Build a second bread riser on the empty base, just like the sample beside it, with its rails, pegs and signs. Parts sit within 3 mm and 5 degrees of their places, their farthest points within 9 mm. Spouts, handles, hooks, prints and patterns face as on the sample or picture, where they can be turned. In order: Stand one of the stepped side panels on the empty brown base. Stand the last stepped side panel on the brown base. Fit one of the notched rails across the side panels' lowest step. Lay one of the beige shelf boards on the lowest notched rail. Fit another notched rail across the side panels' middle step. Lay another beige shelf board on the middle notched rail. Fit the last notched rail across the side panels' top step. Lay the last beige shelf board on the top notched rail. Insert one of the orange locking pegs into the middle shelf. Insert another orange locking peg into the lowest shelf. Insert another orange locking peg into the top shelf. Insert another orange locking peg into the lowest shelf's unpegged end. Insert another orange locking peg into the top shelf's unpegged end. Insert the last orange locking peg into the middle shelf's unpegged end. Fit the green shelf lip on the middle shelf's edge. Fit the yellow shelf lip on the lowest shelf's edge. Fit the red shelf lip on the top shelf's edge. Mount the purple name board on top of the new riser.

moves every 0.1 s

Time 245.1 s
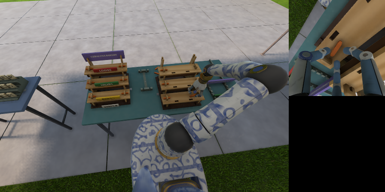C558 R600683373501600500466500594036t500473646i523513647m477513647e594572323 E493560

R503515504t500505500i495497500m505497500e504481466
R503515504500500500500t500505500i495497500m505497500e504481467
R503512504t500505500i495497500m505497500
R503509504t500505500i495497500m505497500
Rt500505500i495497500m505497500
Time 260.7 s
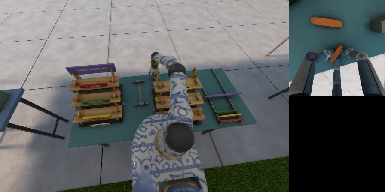C560 R522709424501600500431500572019t500483647i515509647m485509646e544616353 E493560

R500501501i496497500
R501496501t500502499i499499499m502499499
R503488500501501500500t500506498i495497497m507495497
R509477497501503500500t500510496i491495494m512493494e518472497
R518467494500504500500t500510496i490493494m511493495
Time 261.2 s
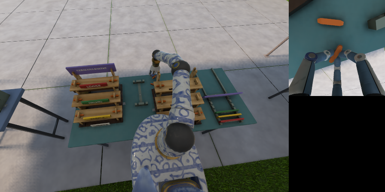C560 R525702424501600501433500574010t500484646i508508644m491508644e548611353 E493560

R527463491499506501500t500510496i494493496m506494497
R534462487499508501500t500509496i496494497m505494497
R536463484500509500500
R536464482500510500500
R536465478499511500500
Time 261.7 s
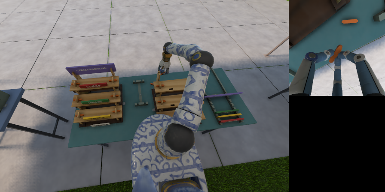C560 R544681415501600502446499584008t500484646i507507643m493507643e563590344 E493560

R534466474499512500500e525460472
R533466472499512500500e524461468
R532466470499512500500
R530468468499512500500
R529468467499512500500
